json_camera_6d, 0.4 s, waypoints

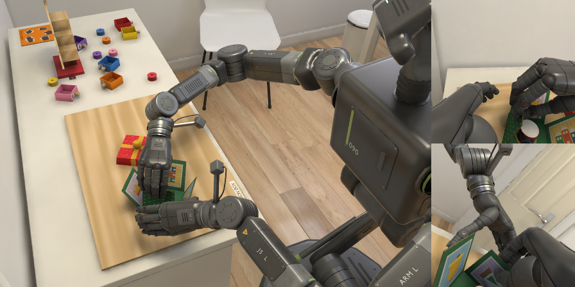R -136 123 1005, -9 97 24, 6 24 -97, 0, tips 15 40 124, 21 54 125, 4 52 124, -12 48 121, -28 50 109. L -118 153 999, -33 3 95, 93 -16 33, 96, tips 16 24 117, 21 -118 117, 4 -119 118, -12 -119 114, -28 -115 94. Base. Camera 1664, 1 -72 -69
{"right": {"position": [-0.136, 0.123, 1.005], "rotation": [0.994, 0.069, 0.080, 0.061, 0.241, -0.969], "gripper": 0.000, "thumb": [0.015, 0.040, 0.124], "index": [0.021, 0.054, 0.125], "middle": [0.004, 0.052, 0.124], "ring": [-0.012, 0.048, 0.121], "little": [-0.028, 0.050, 0.109]}, "left": {"position": [-0.118, 0.153, 0.999], "rotation": [-0.159, -0.987, -0.029, 0.932, -0.160, 0.325], "gripper": 0.096, "thumb": [0.016, 0.024, 0.117], "index": [0.021, -0.118, 0.117], "middle": [0.004, -0.119, 0.118], "ring": [-0.012, -0.119, 0.114], "little": [-0.028, -0.115, 0.094]}, "base": [0.000, 0.000, 0.000]}

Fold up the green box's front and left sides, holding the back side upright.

{"right": {"position": [-0.135, 0.126, 1.007], "rotation": [0.995, 0.062, 0.080, 0.062, 0.244, -0.968], "gripper": 0.000, "thumb": [0.014, 0.046, 0.122], "index": [0.021, 0.048, 0.123], "middle": [0.004, 0.050, 0.123], "ring": [-0.012, 0.046, 0.120], "little": [-0.027, 0.050, 0.109]}, "left": {"position": [-0.146, 0.156, 1.015], "rotation": [-0.116, -0.991, -0.063, 0.976, -0.126, 0.179], "gripper": 0.096, "thumb": [0.013, 0.038, 0.101], "index": [0.021, -0.129, 0.107], "middle": [0.004, -0.130, 0.109], "ring": [-0.012, -0.131, 0.104], "little": [-0.031, -0.125, 0.083]}, "base": [0.000, 0.000, 0.000]}
